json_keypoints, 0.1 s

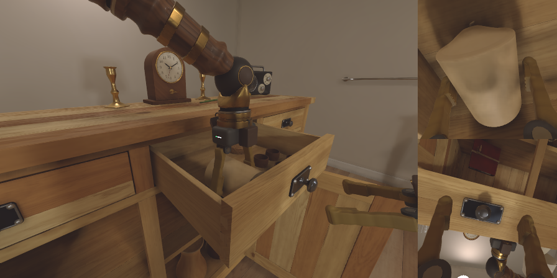R 441 -220 383, 64 65 -40, -71 70 0, 100. L 491 -25 386, -6 -6 -100, 71 -70 -1, 100. Camera 180 8 587, 94 8 -33, 8 -100 0
{"right": {"points": [364.4, -298.6, 431.1, 483.9, -262.4, 382.3, 398.8, -178.3, 382.9]}, "left": {"points": [498.0, -18.0, 505.2, 533.2, -66.8, 385.3, 448.1, 17.4, 385.9]}}

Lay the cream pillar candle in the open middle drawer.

{"right": {"points": [364.2, -298.4, 430.9, 483.9, -262.5, 382.3, 398.9, -178.2, 382.7]}, "left": {"points": [497.9, -17.7, 503.0, 533.1, -66.4, 383.0, 447.7, 17.9, 383.8]}}
